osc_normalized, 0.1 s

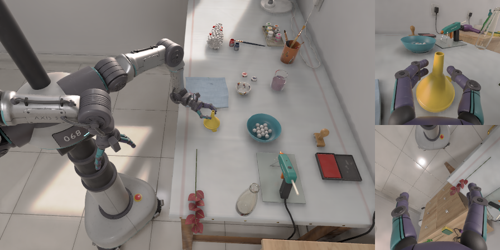R 273 38 323, 0 0 -100, 0 100 0, 83, tips 0 -50 96, 8 49 97, -8 49 97. L 206 482 56, 97 22 -9, 22 -98 0, 27, tips 0 20 96, 8 -18 97, -8 -18 97. Camera 629 -45 869, -44 41 -80, 67 74 0

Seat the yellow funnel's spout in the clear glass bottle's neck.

[0.000, 0.000, 0.000, 0.000, 0.000, 0.000, -1.00, 0.000, 0.000, 0.000, 0.000, 0.000, 0.000, 0.000, 0.000, 0.000, -0.004, 0.000, -0.001, 0.000, 0.000, 0.000, 0.59, 0.000, 0.000, 0.000, 0.000, 0.000, 0.000, 0.000, 0.000, 0.000]
